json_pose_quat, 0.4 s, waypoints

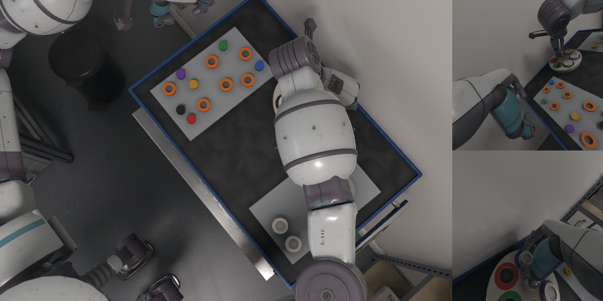R 885 46 67, 10 5 -99, 47 -88 1, 31, tips 21 32 153, 34 83 155, 9 84 154. L 697 390 194, 1 0 -100, -94 35 -1, 24, tips 24 -27 133, 25 -89 135, 8 -54 93. Base. Camera 486 -25 1042, 10 13 -99, 77 -63 0
{"right": {"position": [0.885, 0.046, 0.067], "rotation": [0.010, -0.968, -0.244, -0.054], "gripper": 0.031, "thumb": [0.021, 0.032, 0.153], "index": [0.034, 0.083, 0.155], "middle": [0.009, 0.084, 0.154]}, "left": {"position": [0.697, 0.390, 0.194], "rotation": [0.004, -0.571, 0.821, -0.004], "gripper": 0.024, "thumb": [0.024, -0.027, 0.133], "index": [0.025, -0.089, 0.135], "middle": [0.008, -0.054, 0.093]}, "base": [0.000, 0.000, 0.000]}

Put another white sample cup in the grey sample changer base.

{"right": {"position": [0.888, 0.048, 0.062], "rotation": [-0.005, -0.970, -0.244, 0.000], "gripper": 0.017, "thumb": [0.022, 0.042, 0.151], "index": [0.033, 0.077, 0.153], "middle": [0.009, 0.080, 0.153]}, "left": {"position": [0.698, 0.391, 0.194], "gripper": 0.023, "index": [0.025, -0.089, 0.136], "middle": [0.009, -0.054, 0.093]}}
